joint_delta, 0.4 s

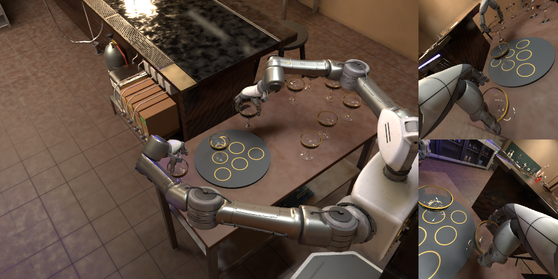R joints 77 51 -60 82 -112 67 -146, 735 -141 173, -1 0 -100, 97 23 -1, 81, tips 11 4 134, 25 100 136, 7 103 135, -12 100 131. L joints 84 56 -97 52 -34 59 109, 765 264 149, 0 0 -100, -40 92 0, 104, tips 9 9 133, 25 -111 135, 6 -111 135, -11 -112 131. Torso joints 615. Base. Camera -78 864 1368, 50 -46 -73, -72 -69 -5

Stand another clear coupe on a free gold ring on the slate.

R552357482327475482477485t499515500i499495500m500492500r501497500 L500501500501500500500499t500500501i500500500m500500500r500499500 B500500500
